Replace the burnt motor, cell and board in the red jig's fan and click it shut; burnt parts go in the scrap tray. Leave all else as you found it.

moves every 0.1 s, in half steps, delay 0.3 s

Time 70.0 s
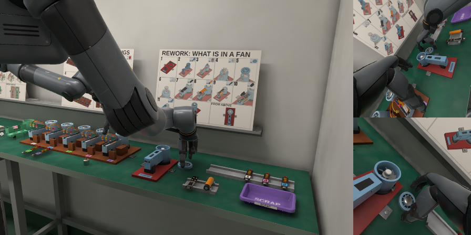C513 R510597478500600500525500597074t517502624i528592625m506592624r487540566e477526373 L448567479501600501414501449096t517512622i529394624m506394625r487459567e341504494

R507448436500474500500 L528510490500522500500t500489500i499511500m500512500
R506440426500470500500 L530512488500526500500t500491499i499512500m500512500
R506438422500468502500 L528514488500526500500t500490500i499512500m500512500
R506444428500470502500 L528514490500526500500t500489500i499511500m500512500
R504452440500472502500 L530514490500526500500t500489500i500505500m500505500
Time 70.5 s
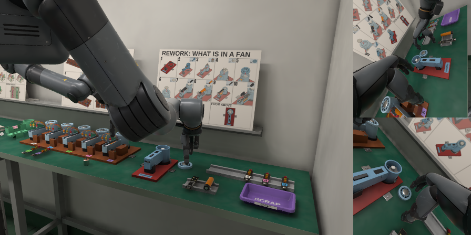C513 R512585464501600500505500600074t517502624i528592625m506592624r487540566e485522356 L454570477500600501406500465065t517495624i527414625m506413625r487460567e347505499

R504462454498478502500 L532514490500526500500t500491500i500505500m500505500
R504472468498486502500 L530514490498526500500t500499500
R502486482 L530512490498526500500t501487498i499511499m500510498r500500498
L530514490500526500500t500500499i500501500m500501500r500501500
L530514488500526500500t500487498i500505499m500506499r500500499
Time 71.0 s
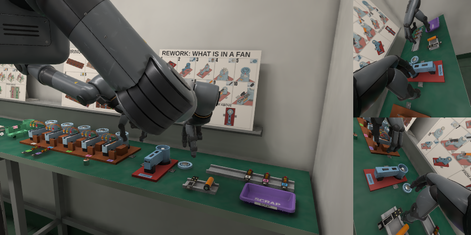C513 R513573449501600500483500599074t517502624i528592625m506592624r487540566e492513342 L462574474500600501401500490041t517482624i526425625m506424625r487460567e357507505

L530512488500524500500t499504501i500496500m500497501r500500501
R500500500500498500500 L530512490500524502500
L530514490500526500500
R500500500500500500500 L530514490500526500500
L528512488500526500500
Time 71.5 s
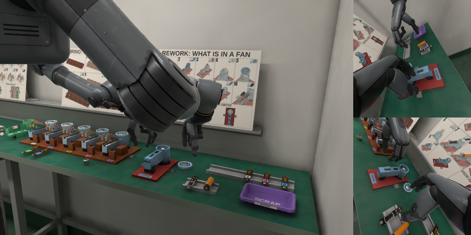C513 R513573448501600500481500598074t517502624i528592625m506592624r487540566e493513341 L471578470499600501401499516035t517479624i526427624m506427625r487460567e368507511

L526512489500524500500
L523512491500520500500
L519508492498516500500
L513504496498512500500
L506502499500506500500
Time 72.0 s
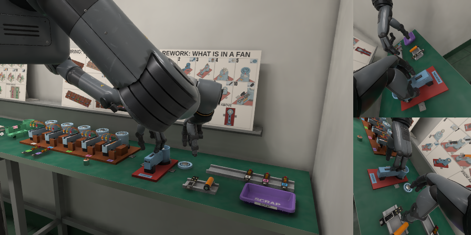C513 R513573448501600500482500598074t517502624i528592625m506592624r487540566e493513341 L478582468499600502407499536037t517480624i526427624m506426625r487460567e380506515

hold
hold
hold
L500514498
L501528496
L499528496
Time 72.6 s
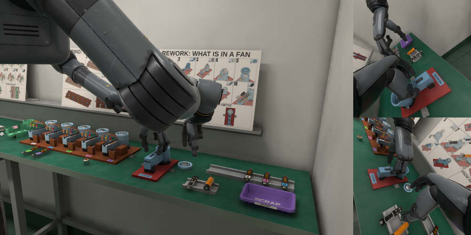C513 R513573448501600500482500598074t517502624i528592625m506592624r487540566e493513341 L480582467499600501409499541037t517480624i526427624m506426625r487460567e383505517

L498520500
L500512500
hold
hold
Lt500496500i500502500m500503500
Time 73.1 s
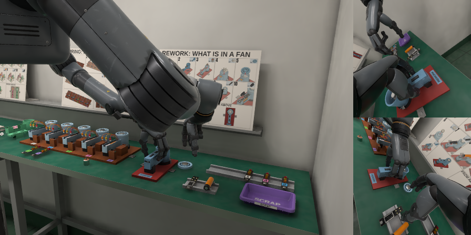C513 R513573448501600500482500598074t517502624i528592625m506592624r487540566e493513341 L479588467499600501409499541037t517480624i526427624m506426625r487460567e383508514

Lt500490500i499507500m500508500
Lt500488500i499511500m500512500
Lt500495500i499510500m500505500
Li500499500
Lt502485495i500505498m500507497r500500499
Lt503471489i499512496m500514494r500500497
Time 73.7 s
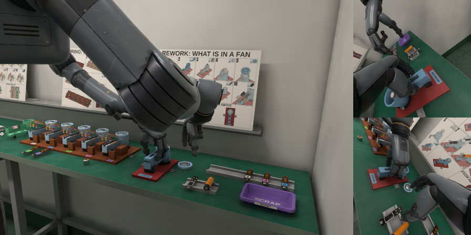C513 R513573448501600500482500598074t517502624i528592625m506592624r487540566e493513341 L480588467499600501409499541022t516473624i525434625m506434626r487460567e383508514

Lt505463483i499518494m500519491
Lr500500497
Lt505464483i498519493m500520491r500500497
Lr500500497
Lr500500497
hold
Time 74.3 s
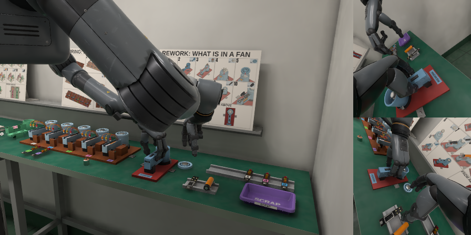C513 R513573448501600500482500598074t517502624i528592625m506592624r487540566e493513341 L479588467499600501409499541019t516470623i525434624m506434625r487460563e383508514

L500496500r500499497
L500490500
L502484500
L500476500t505465484r500499498
L498472500t505466485i499518494m500519491
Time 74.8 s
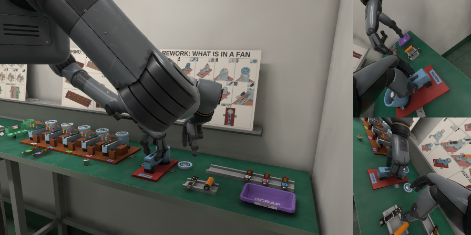C513 R513573448501600500482500598074t517502624i528592625m506592624r487540566e493513341 L480588467499600501409499541019t516469623i525434624m506434625r487459558e383508514

L496458501
L489454505
L462480515
L432516525
R498498500 L417542531
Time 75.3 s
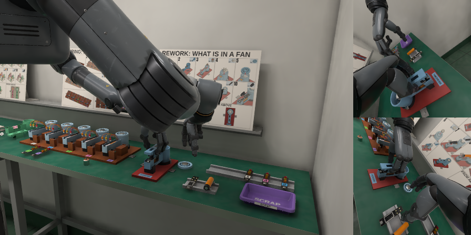C513 R513573448501600500482500598074t517502624i528592625m506592624r487540566e493513341 L479578467500600501409499541019t516469623i525434624m506434625r487458556e382503518

L415552531
L424552528
L439548522
L464548513
L485544506
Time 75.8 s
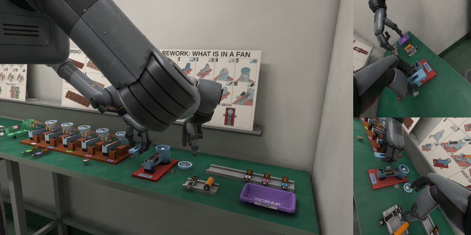C513 R513573448501600500482500598074t517502624i528592625m506592624r487540566e493513341 L460587474500600501409499541019t516469623i525434624m506434625r487458556e366497517

L496534501
L498522500t504474490i499514496m500515494r500499500
L500510498t501491498i500505499m500505499r500499500
Lt500501500i500499500m500499500r500501500
Lt500501500i500499500m500499500r500501500
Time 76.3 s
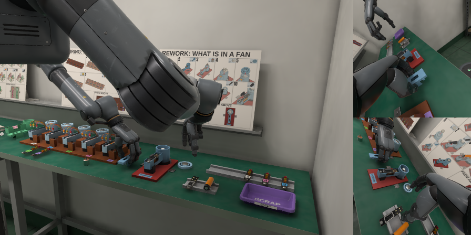C513 R513573448501600500482500598074t517502624i528592625m506592624r487540566e493513341 L454597476499600501409499541019t516469623i525434624m506434625r486458556e363500514

Lt500501500i500498500m500498500
Lt500501500i500498500m500498500
Lt500506500i501495500m500495500r500500502
Lt500508500i501493500m500494500r500501505
Lt500506500i500496500m500497499r500500506
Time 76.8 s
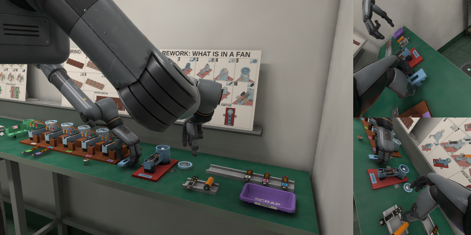C513 R513573448501600500482500598074t517502624i528592625m506592624r487540566e493513341 L454598476499600501409499541025t516473624i526431625m506431625r487458556e363501514

Li500500499r500501506
Li500502500r500501505
L500492500i500501500r500501504
L500484500
L500474500
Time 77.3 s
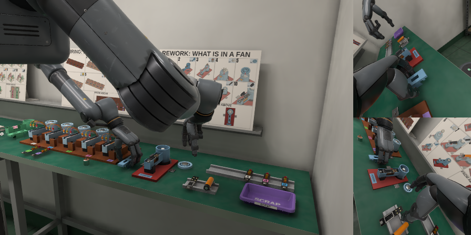C513 R513573448501600500482500598074t517502624i528592625m506592624r487540566e493513341 L454598476499600501409499541036t516480624i526427624m506427624r487459564e363501514

L500468500
L500480500
L500494500
hold
hold
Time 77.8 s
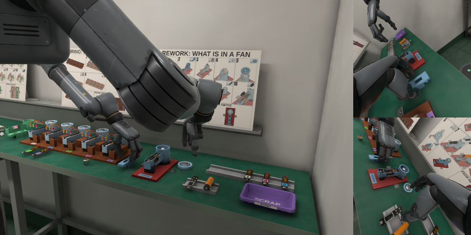C513 R513573448501600500482500598074t517502624i528592625m506592624r487540566e493513341 L454592476499600501409499541036t516480624i526427625m506427624r487460566e362497516

Rm500498500
Rt500497500i500504500m500488499
Rt500491500i501509500m500464482
Rt500487499i501512499m500458463
Rt501489498i501509499m500469459
hold
Rt500498499
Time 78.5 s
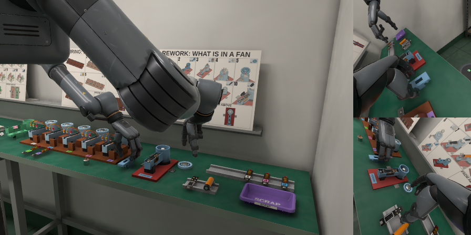C513 R513573448501600500482500598070t516493623i529601625m506556605r487540566e493513341 L454592476499600501409499541036t516480624i526427625m506427624r487460566e362497516

Rm500499494
Rm500500495
hold
hold
hold
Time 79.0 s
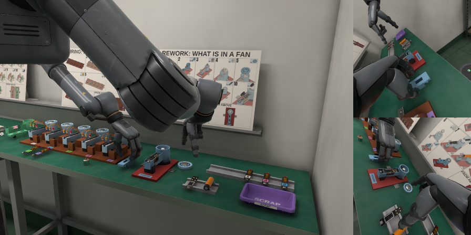C513 R513573448501600500482500598070t517488622i529604624m506544576r487540566e493513341 L454592476499600501409499541036t516480624i526427625m506427624r487460566e362497516

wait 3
R492502503500506500500t500511502i500496501 L498494500498494500500
R483504508500514500500t500516502i499490501 L496488499498486500500
R472506512500520500500t500517501i499489500 L494484501500480500500
R466506514500522500500t500513500i499491499 L492482501502474500500e465510475
R464506515500524500500t500512500i499492499 L492478501502470500500e460512468
R466508516500526500500t500514500i499489500 L492476503500466500500
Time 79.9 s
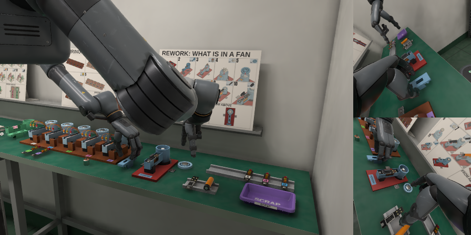C513 R511573449500600500489500599054t517499624i528596626m506544575r487540566e489516341 L453591476499600500406499535036t516480624i526427625m506427624r487460566e358498513

R466508516500526500500t500508500i499488500 L492474501500464500500
R466508516500526498500i499488500 L490474503502464500500
R464508515500526498500i499493500 L490474503502464500500
R464508515500526500500i500495500 L492476503500464498500
R466508516500526500500t500502500i500497500 L492476501500466500500
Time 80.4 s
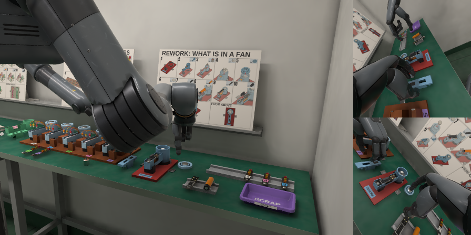C513 R502575453500600500512500599028t517517623i526579625m506544575r487540566e479524343 L451584477499600500400499504036t516480624i526427625m506427624r487460566e347502502

R466508516500526498500t500503500 L490474501502466500500
R466508516500526498500i500497500 L492476503502466500500
R464508515500526500500t501513498i499486497m500500498r500500498 L492478503500466500500e486516458
R464508515500526500500t500501500i500498500m500499500r500500501 L492478501500470500500e491514464
R466508516500524500500t499499500i500504500m500500501r500500501 L494482501502476500500e494512471
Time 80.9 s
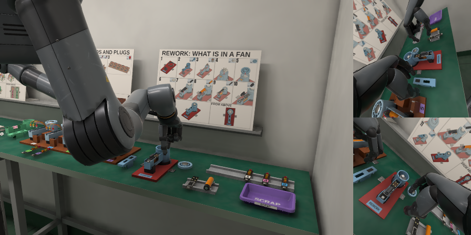C513 R492577458500600500536500593022t517519624i526572625m506544575r487540566e465531348 L448577478499600500404500471036t516480624i526427625m506427624r487460566e340506489

R468506516500524500500t499496501m500500501 L496488501502482500500e497510475
R472506514500522498500 L498492500500488500500
R476504511500516498500e482504514
R485504506500512500500e499500508
R494502503e503500504
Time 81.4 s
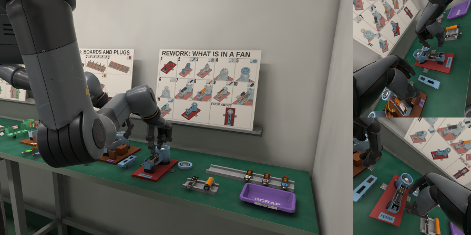C513 R483579462500600500557500582019t517522623i526571624m506544575r487540567e452535354 L447572478500600501414500450036t516480624i526427625m506427624r487460566e338509481

hold
hold
hold
R494512497500498500500
R490522497500496500500
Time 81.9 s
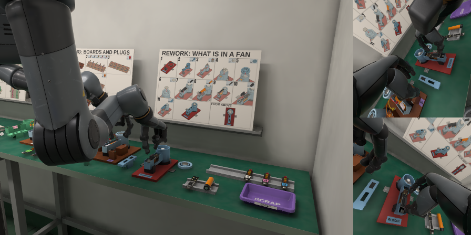C513 R480580463500600500563500578020t517522624i526571624m506544575r487540567e452535355 L447572478499600501414500449036t516480624i526427625m506427624r487460566e338509481

R494524497
R498518500
hold
R500502500
R500500500
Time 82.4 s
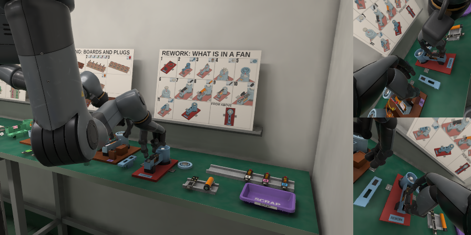C513 R479585462500600500562500579020t517522624i526571624m506544575r487540567e452535354 L447572478499600501414500449036t516480624i526427625m506427624r487460566e338509481

Rt500506500i499496501
Ri499491501
Rt500506500i499489500
Rt500505500i499493500
Rt500502500i500500499
Rt501503499i500493498r500500499
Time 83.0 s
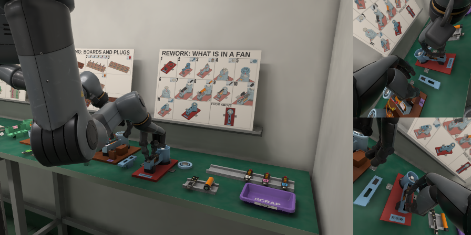C513 R479585463500600500562500579011t517527624i525565626m506544575r487540567e452535354 L447572478499600501414500449036t516480624i526427625m506427624r487460566e338509481

Rt501507498i499489497m500500497r500500497
Rt501510497i499486496
Rm500500497r500500497
Rm500500497r500500497
Rm500500497r500500497
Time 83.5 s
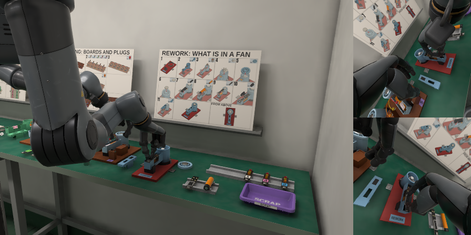C513 R479585463500600500562500579008t517529623i525563625m506544573r487540565e452535354 L447572478499600501414500449036t516480624i526427625m506427624r487460566e338509481

Rm500500497r500500497
Rm500500497r500500497
R500496498
R500488498m500500497r500501498
R503478496t501506498i499491497m500500497r500501498
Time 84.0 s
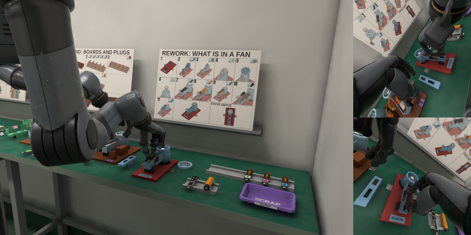C513 R479585463500600500562500579008t516529623i525563625m506544568r487540560e452535354 L447572478499600501414500449036t516480624i526427625m506427624r487460566e338509481

R509468493t501504499i500493498r500501499
R526476483499498504500t501505499i499494498m500501499r500501499
R551504466497498508500t501504500i500497499m500501499r500501499
R571524453496498512500t500495502i501508503m500500511r500499509
R580532446496500512500t500495502i501506503m500499511
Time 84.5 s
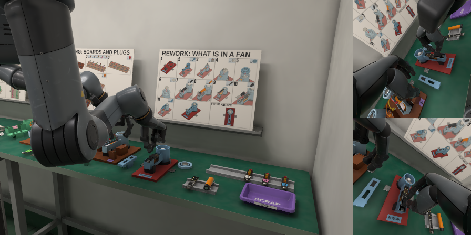C513 R481579461499600500561501579000t517537621i524552622m506544564r487542557e453534353 L446572478500600501414500449036t516480624i526427625m506427624r487460566e338509481

R582536442496500512500i500507502m500499508r500499508
R565528454499498510500t499499501m500500502e540484473
R533512478
hold
hold
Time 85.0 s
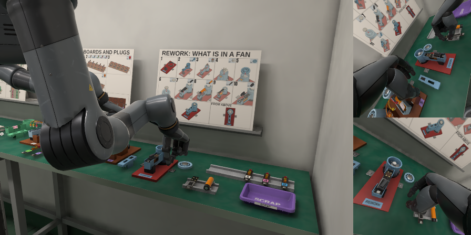C513 R500587447489599496560509580002t517533623i525559625m506543575r487540567e463531345 L447572478499600501414500449036t516480624i526427625m506427624r487460566e338509481

R485490510500504498500t500496500i500504500
R467482522501508494500t500490500i501509500
R451474532501512492500t500489500i501510501
R443470537501514490500
R436466544501516490500i500504500
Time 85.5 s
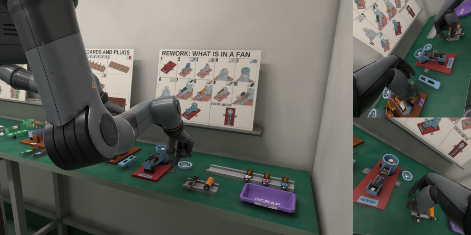C513 R498585449490599497562508578008t517529624i525564625m506543575r487540567e461532346 L447572478499600501414500449036t516480624i526427625m506427624r487460566e338509481

R433466546501518490500
R445486537501516490500e482506532
R460512525501510492500e510500517
R482528512e526496505
R496532503e520496501
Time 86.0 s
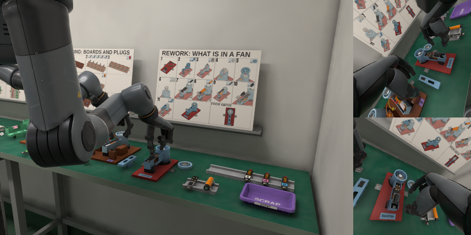C513 R482578460499600500573501568020t516521624i526571625m506543575r487540567e451535354 L446572478500600501414500449036t516480624i526427625m506427624r487460566e338509481

R500528500500500502500e516498498
R500518500e514498498
R498510500e510498499
hold
hold
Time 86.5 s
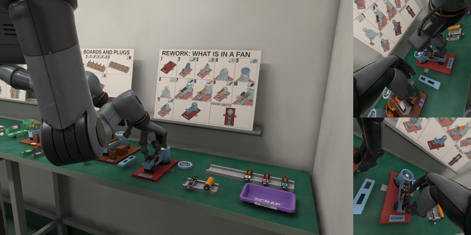C513 R480585461500600500575500567020t516521624i526572625m506543575r487540567e456534355 L447572478499600501414500449036t516480624i526427625m506427624r487460566e338509481

Rt501505500i500497500
Rt500507500i499492500
Ri499489500
Rt500505500i500495500
Rt500501499
Rt501506498i500496498m500500499r500500499
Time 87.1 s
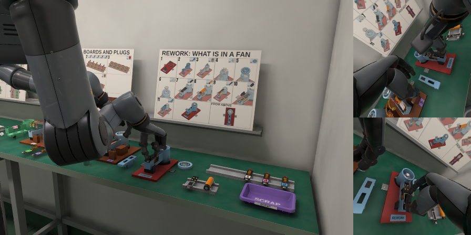C513 R480585461500600500574500567011t517527624i525565625m506543575r487540567e456534355 L447572478499600501414500449036t516480624i526427625m506427624r487460566e338509481

Rt501509498i499491497m500500497r500500497
Rt501510498i499490497
Rm500500497r500500497
Rt502510498i499490497m500500497r500500497
Rm500500497r500500497
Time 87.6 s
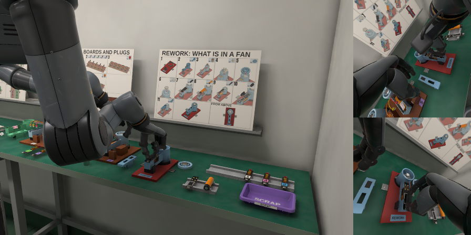C513 R480585461500600500574500567009t516528623i525563625m506544572r487541564e456534355 L447572478499600501414500449036t516480624i526427625m506427624r487460566e338509481

Rm500500497r500500497
hold
Rt502508498i500492498m500500498r500500498
Rt501503499i500497499m500500501r500500501
Rt500499500i500501500
Rt500499500i500501500
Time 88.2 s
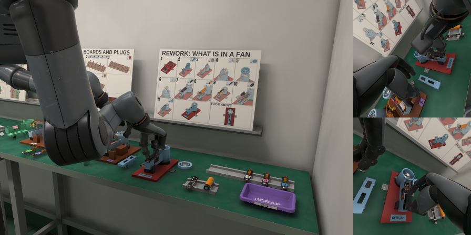C513 R480585461500600500574500567009t516528623i525563625m506544568r487541560e456534355 L447572478499600501414500449036t516480624i526427625m506427624r487460566e338509481

Rt500498500i500502500
Rt500498500i500502500
Rt500497500i500503500
Rm500500502r500500502
Rt501499500m500500504r500500504
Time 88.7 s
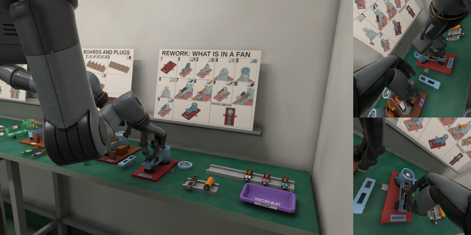C513 R480585461500600500574500567012t516526623i525565625m506544569r487541561e456534355 L447572478499600501414500449036t516480624i526427625m506427624r487460566e338509481

Ri500501500m500500504r500500504
Rm500500504r500500503
Rr500500502
R502498500500498500500
hold
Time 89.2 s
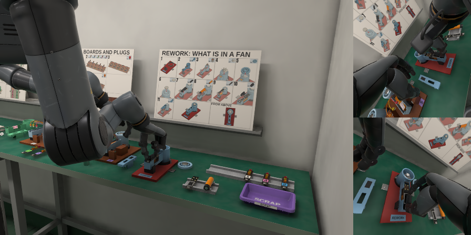C513 R480585461500600500574500567016t516524623i525568625m506543573r487540565e456534355 L447572478499600501414500449036t516480624i526427625m506427624r487460566e338509481

R502500498500496500500
hold
R502500500500498500500
R502500500500498500500
R502500500500498500500
